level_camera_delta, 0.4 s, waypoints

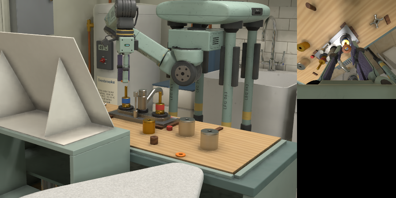R -84 253 1489, -1 100 1, -23 -1 97, 26. Camera 412, 0 22 98, 100 -2 0

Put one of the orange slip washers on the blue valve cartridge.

R506505498500500499497
